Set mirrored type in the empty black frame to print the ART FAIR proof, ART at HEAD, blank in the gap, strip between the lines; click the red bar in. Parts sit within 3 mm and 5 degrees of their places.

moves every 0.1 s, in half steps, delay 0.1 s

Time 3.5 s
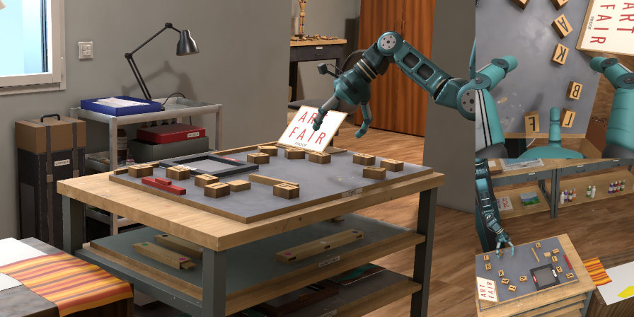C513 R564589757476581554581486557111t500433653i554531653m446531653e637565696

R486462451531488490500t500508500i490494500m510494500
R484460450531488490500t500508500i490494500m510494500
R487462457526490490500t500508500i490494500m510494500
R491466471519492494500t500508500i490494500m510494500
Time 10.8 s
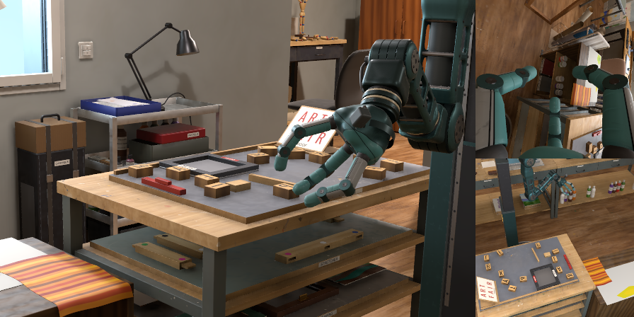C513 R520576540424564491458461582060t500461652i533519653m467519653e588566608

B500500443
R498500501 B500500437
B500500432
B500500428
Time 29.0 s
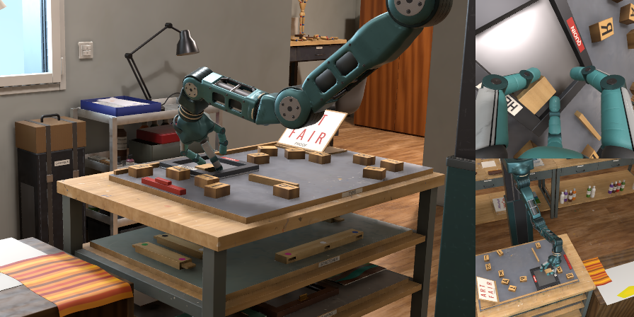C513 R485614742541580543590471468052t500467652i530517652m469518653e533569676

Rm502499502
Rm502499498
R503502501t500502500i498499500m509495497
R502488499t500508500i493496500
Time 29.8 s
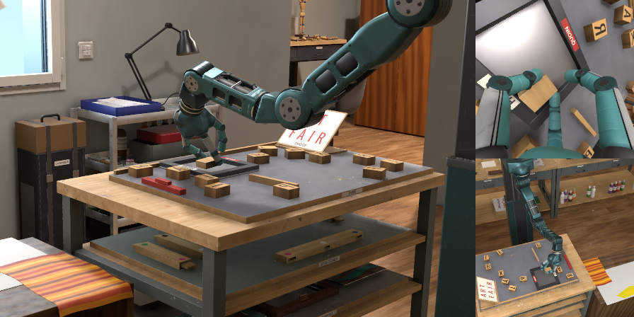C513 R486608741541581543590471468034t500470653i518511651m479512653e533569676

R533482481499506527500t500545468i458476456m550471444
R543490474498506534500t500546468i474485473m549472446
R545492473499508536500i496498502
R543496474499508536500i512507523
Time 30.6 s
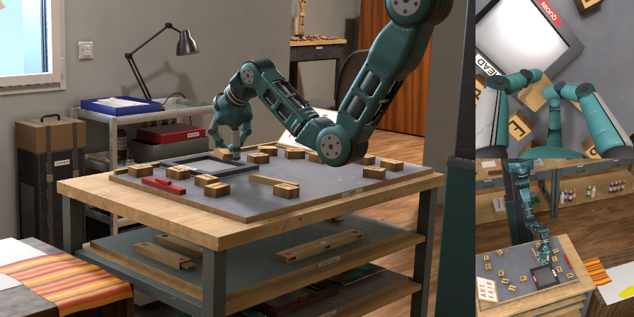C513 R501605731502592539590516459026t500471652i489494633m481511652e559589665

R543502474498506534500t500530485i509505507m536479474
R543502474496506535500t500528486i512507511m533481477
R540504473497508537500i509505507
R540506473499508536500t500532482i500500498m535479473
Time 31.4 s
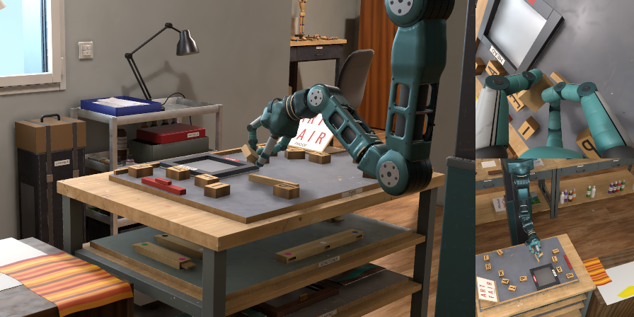C513 R516607721462584538568554451027t500471652i488493629m481511652e585596644

R520510486499504518500t500544470i501501504m548472449
R511506495500502509500i504503507m548472450
Rt500542472m547472453
Rt500541473i502501501m546473455
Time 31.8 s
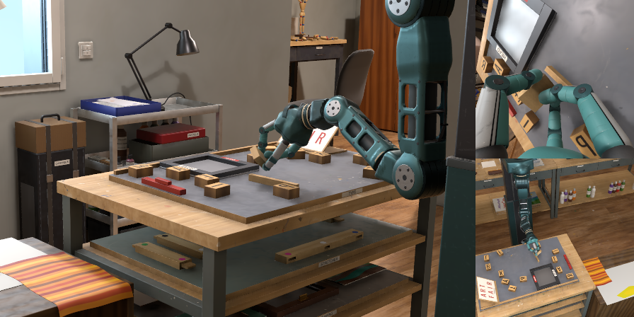C513 R520608718453579539560561448028t500471652i487493631m481511652e591595635

Rt500539476i502501501m544474460
Rt500514496i499500500m528484482
Rt500512496m490506499
Rt500519492i499500500m485509499
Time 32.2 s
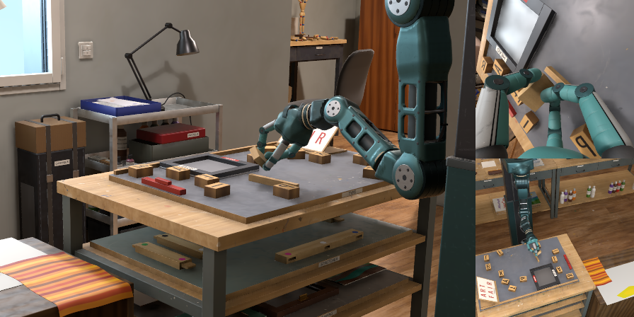C513 R520609718453580539561561448029t500468653i488493632m481511652e591595635

Rt500526487m483510499
Rt500520488m491505499
Rt500507496m504498500
hold
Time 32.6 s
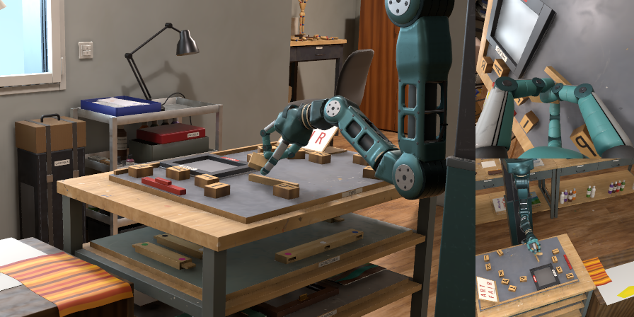C513 R520609718453580539561560448028t500491642i488493631m462522652e591595635

Rt500481510m506496500
Rt500476509
Rt500475504
Rt500494499
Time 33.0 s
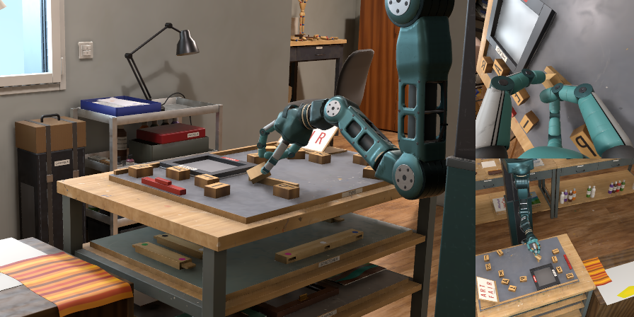C513 R520609718453580539561561448038t500471652i488493632m467519652e591595635

Rt500507498
Rt500510500
R500498500t500503502
R500486500
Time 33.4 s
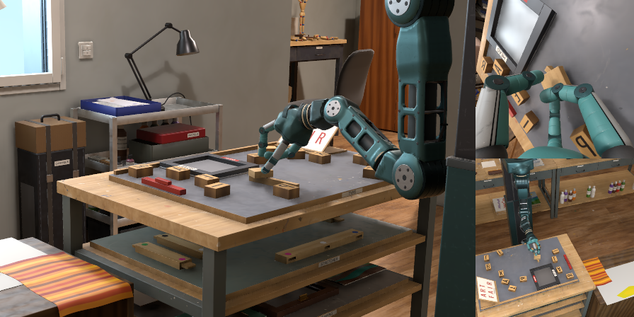C513 R520609718453580539561561448035t500474651i488493632m468519652e591595635

R496472502501500497500
R482472513500496485500
R462480524498494472500
R452488531499492465500
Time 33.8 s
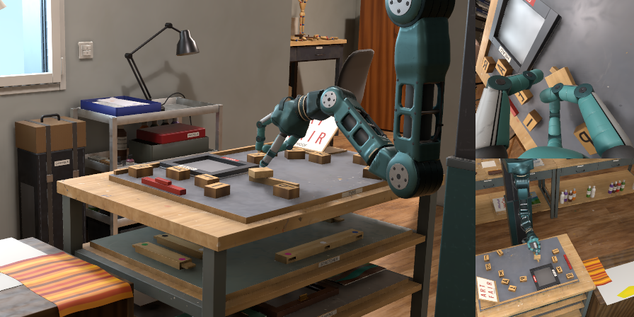C513 R516604721461584538567554450036t500472652i488493632m468519652e585596643

R451494531499492463500
R455496532499492463500
R454496530499492463500
R454500530499492463500
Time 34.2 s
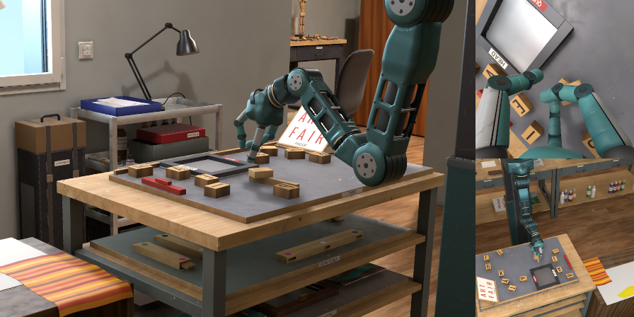C513 R508603726479591536580537453036t500472652i488493632m468519652e574594656

R454502530499492463500
R452506531499492463500
R452506531499492465500
R454510530499492465500
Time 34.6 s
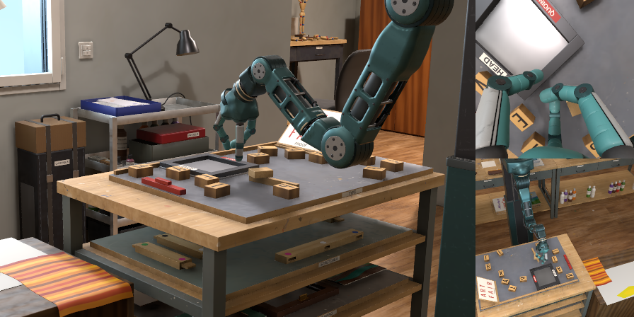C513 R499604733502594534590513458036t500472652i488493632m468519652e558588667

R454512530499492465500
R453518528501492464500
R455522527499492465500
R464524523499494474500
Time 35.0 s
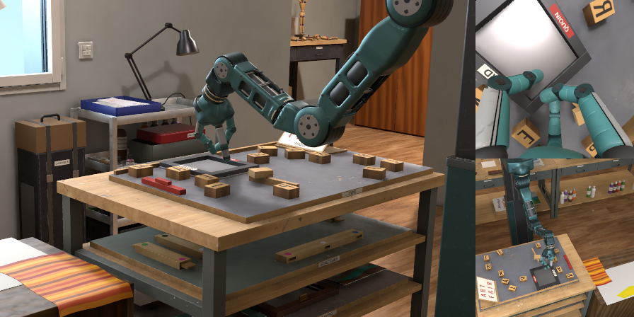C513 R489608739527590535592486463036t500472652i488493632m468519652e540575676

R476522515501496482500
R490514507500498491500
hold
hold
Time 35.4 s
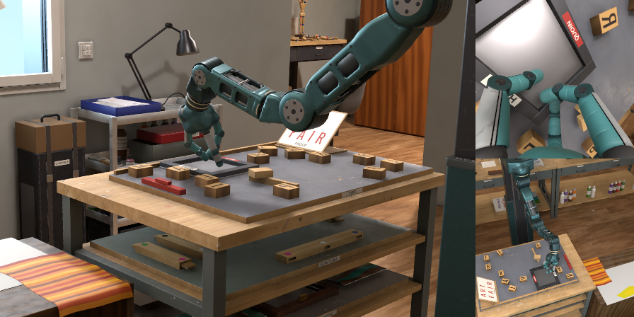C513 R486610741534587535591478465036t500472652i488493632m468519652e536570678

hold
R512458488
R523416478
R524408476
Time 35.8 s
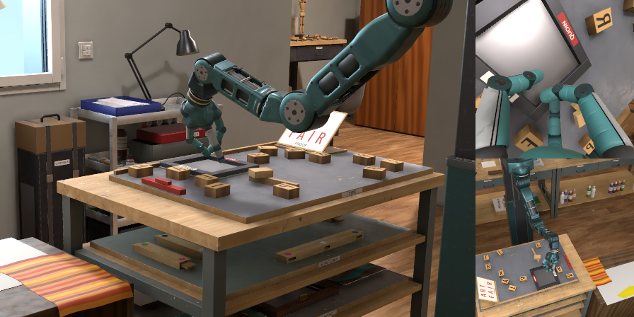C513 R488605740534587535591479465036t500472652i488493632m468519652e536571678

R519430483
R509462491
R503486497
hold
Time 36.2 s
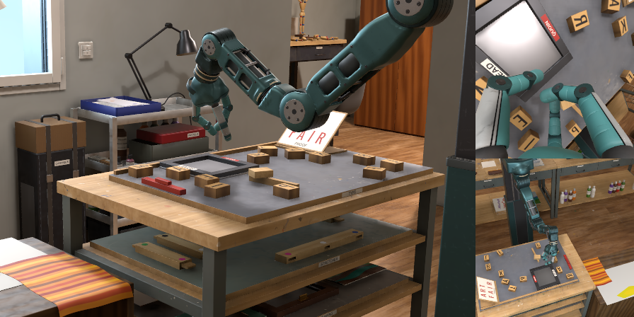C513 R491593737533587535591479465036t500472652i488493632m468519652e535571678

hold
R500498500
R500490500e500490500
R500474500e500474500
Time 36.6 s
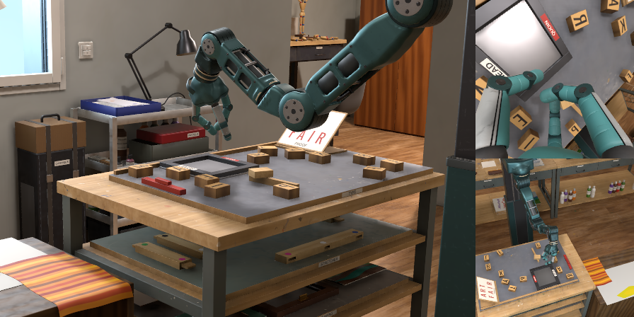C513 R491593737534587535591479465036t500472652i488493632m468519652e535570678

R500462500e500460500
R500460500e502458499
R500470500e502468499
R500486500
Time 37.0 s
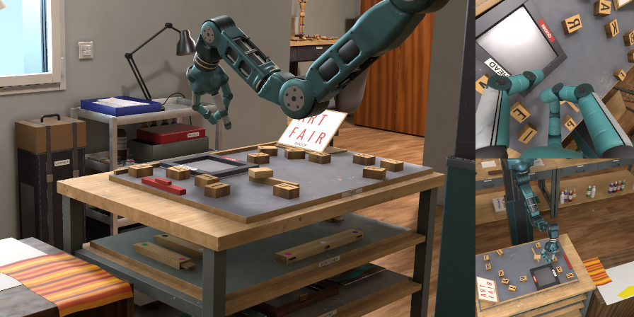C513 R491585737534587535591479465036t500472652i488493632m468519652e535564678

hold
hold
hold
hold
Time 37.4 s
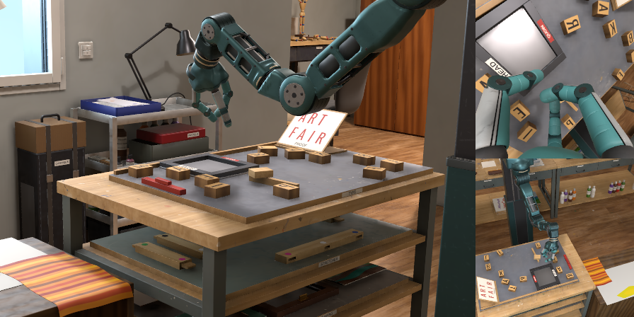C513 R491584737534587535591479465036t500472652i488493632m468519652e535562678

R509510491504484498500t500497500i522512515m506497501
R518522485505470498500t500492500i544525521m501499501
R524528480507464497500t500487500i545526517m495503500
R522520481508462498500t500488500m493504500
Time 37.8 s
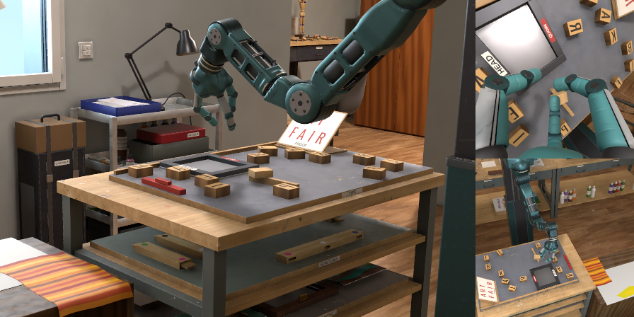C513 R493587735530586542595479477040t500467652i515509649m470517653e539566675

R521518479508462498500t500493500
R522516481507464497500
R522516481507464497500
R523516483507464497500
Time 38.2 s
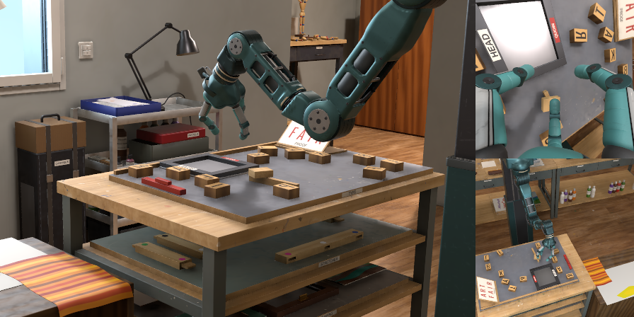C513 R497591732518583553597478502067t500458653i536521652m464521652e548574669

R522516481507462497500
R522516481507464497500
R523514483507464497500
R523516483507464497500
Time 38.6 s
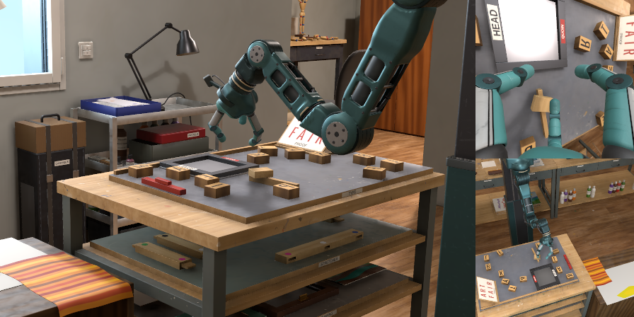C513 R501594728504579561593475526068t500457653i536521652m464521652e558580664

R521516484507462497500
R523516483507462497500
R523516483507464497500
R523516483508464498500
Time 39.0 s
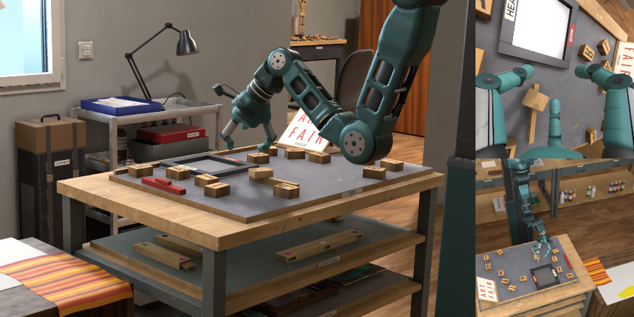C513 R506597724489576564582471549068t500457653i536521652m464521652e567583660

R521518484508464498500
R519520485507464497500
R517518488505472498500
R511514491504482498500
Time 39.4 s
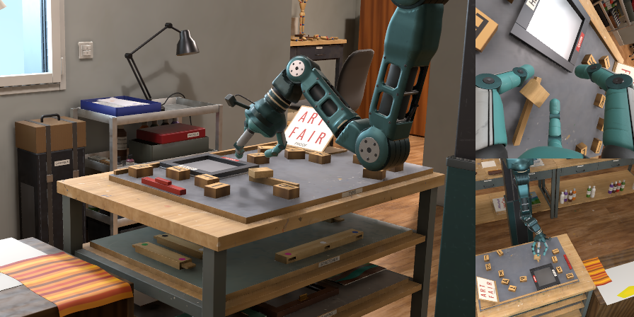C513 R509601721474573564567466566068t500457653i536521652m464521652e575586655

R505508496502492499500
hold
hold
R500500500500500500500
hold
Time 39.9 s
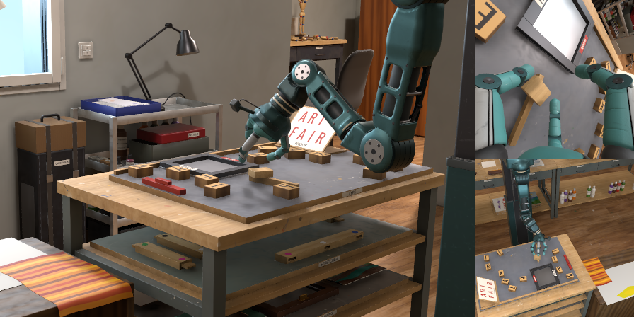C513 R510602720470572563563465569068t500457653i536521652m464521652e577586653

R501502502
R506512508
R512526512
R512530512
R509526511
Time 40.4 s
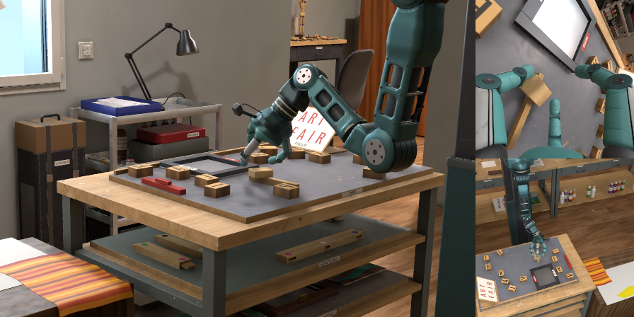C513 R512606722470572563563465569068t500457653i536521652m464521652e578586652

R505522506
R503522501
hold
R500504500
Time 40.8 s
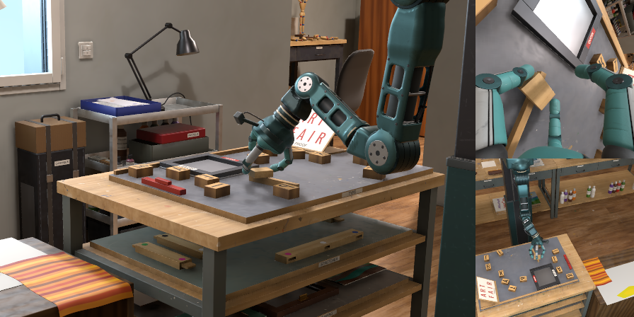C513 R513610723470572563563465569068t500457653i536521652m464521652e579587651

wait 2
Rt500508500m506496500
hold
Rt500506500
Rt500503500m503498500
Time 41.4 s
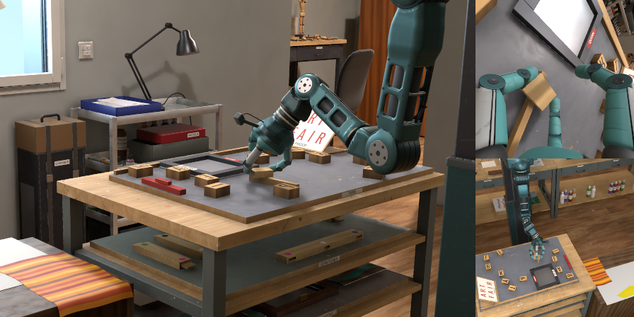C513 R513610723470572563563465569061t500463653i536521652m468519653e579587651

Rt500504499m505497499
Rt500505499m507496499
Rt500506498m509495498
Rt500507498m510494497
Rm510494497
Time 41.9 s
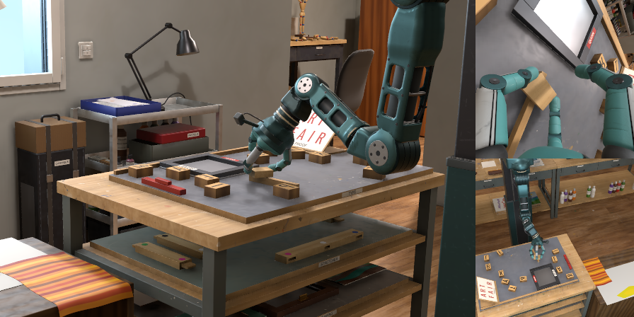C513 R513610723470572563563465569059t500464653i536521652m469518653e579587651

hold
hold
R500486500
R495470502499498498500
R470468520499488498500
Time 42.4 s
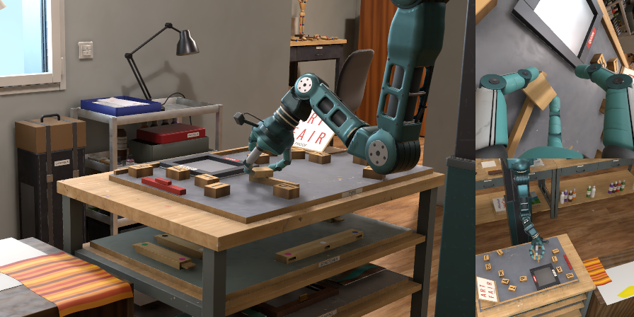C513 R513610723470572563563465569059t500464653i536521652m469518653e579587651

R441478540500476500500
R425488552500470500500
R421498554500468500500
R421506554500468500500
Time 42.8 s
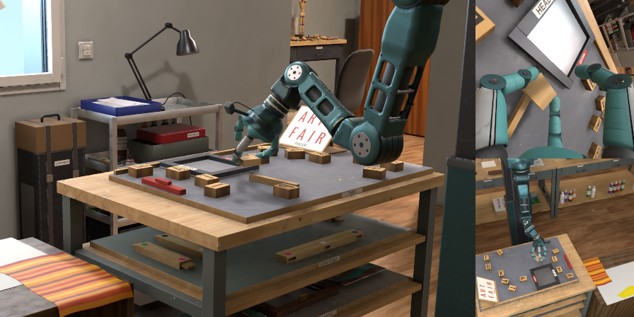C513 R503605729462572558553465577059t500464653i536521652m469518653e571584662

R428512550500468500500
R445514538500476500500
R465516525500484500500
R483510510
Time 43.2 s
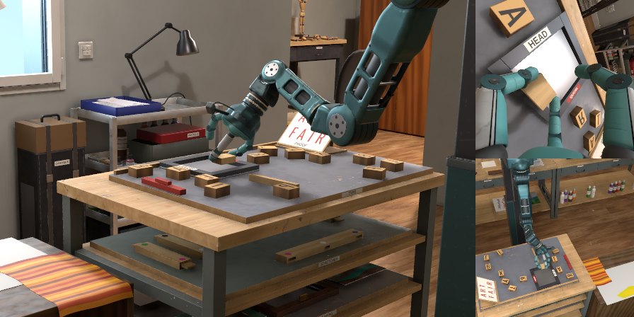C513 R488607739451572549535465587059t500464653i536521652m469518653e561577676

hold
hold
hold
R500510500498500501500
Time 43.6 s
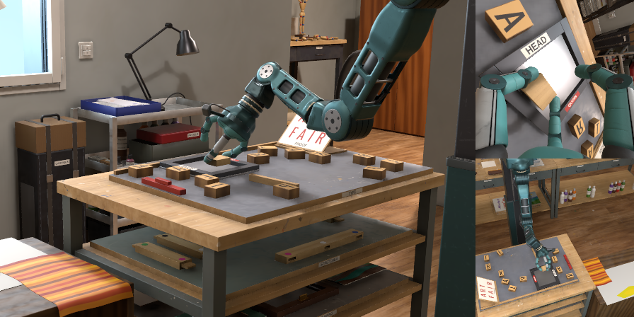C513 R485608740450572548533465588059t500464653i536521652m469518653e559575678

R500520500
R502524499
R502520499
R502516499
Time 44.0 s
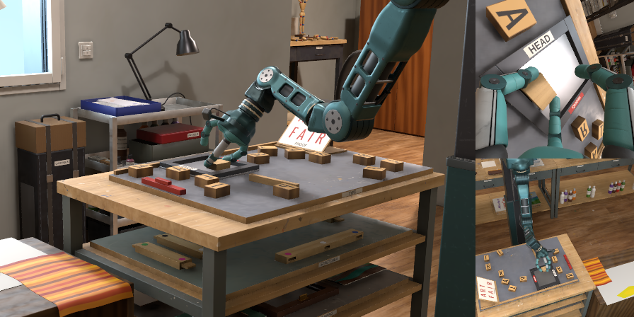C513 R485611740449572547533466588059t500464653i536521652m469518653e560576677

R502512499
R502506499
hold
hold
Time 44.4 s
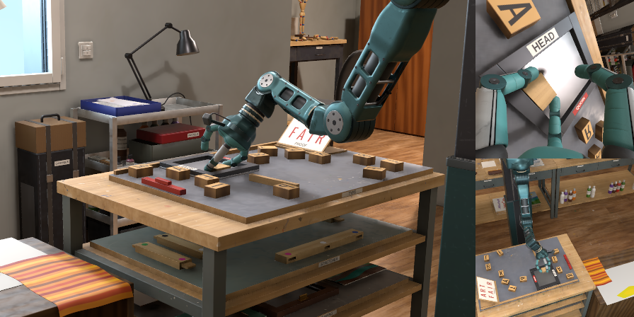C513 R486614740449572547533466588059t500464653i536521652m469518653e560576677

Rt500487500m492505500
Rt500480499m487507500
Rt500476497m483510499
Rt500488499m495503500
Rt500494501m504497500
